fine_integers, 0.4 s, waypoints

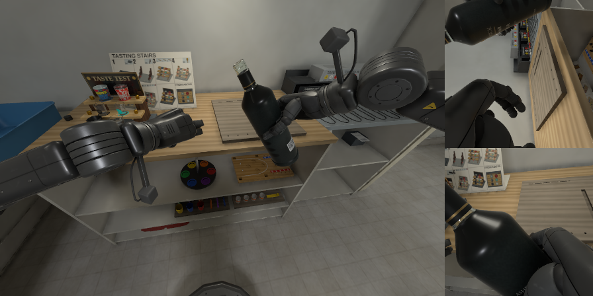R 447 -177 203, 0 68 -73, 98 -15 -14, 58, tips 13 11 124, 20 84 125, 4 85 126, -13 89 122, -28 99 105. L 501 33 160, 78 -1 -62, -20 95 -26, 44, tips 15 -17 124, 24 -77 125, 6 -77 125, -10 -40 66, -22 -40 59. Base. Head -9 34. Camera 144 -18 419, 73 -12 -67, -15 -99 2
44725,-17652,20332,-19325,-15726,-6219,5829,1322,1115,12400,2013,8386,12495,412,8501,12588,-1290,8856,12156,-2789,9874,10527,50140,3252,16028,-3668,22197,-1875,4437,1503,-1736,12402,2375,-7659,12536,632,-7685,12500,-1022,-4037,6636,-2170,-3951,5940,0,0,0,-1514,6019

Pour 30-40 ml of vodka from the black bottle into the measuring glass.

44744,-17649,20569,-19398,-15790,-6139,4377,1761,4792,11606,2009,6081,12205,467,7194,12380,-1264,8209,12057,-2790,9932,10523,50162,3308,16021,-3666,22199,-1896,4473,1516,-1789,12408,2370,-7641,12533,631,-7700,12504,-978,-4042,6612,-2103,-3974,5957,40,71,3,-1519,5997
